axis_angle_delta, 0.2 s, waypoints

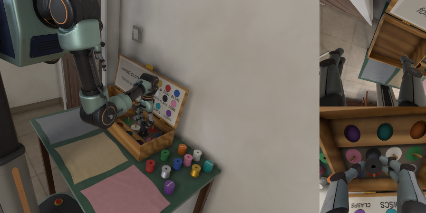R 423 -280 112, 0 0 -100, 30 95 0, 31, tips 0 -24 145, 12 22 146, -12 25 147. L 559 188 258, 0 0 -100, 0 -100 0, 126, tips 0 75 145, 12 -74 147, -12 -74 147. Base. Camera -342 -724 736, 78 38 -50, 50 -86 13

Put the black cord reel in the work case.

right position: 0.0 0.0 -0.8; gripper: 1.6; thumb: 0.0 1.1 -0.3; index: 0.0 -0.7 -0.2; middle: 0.0 -1.0 -0.2
left position: 0.0 0.0 0.0; rotation: -0.62 0.79 -0.07 0.1
base: 0.0 0.0 0.0
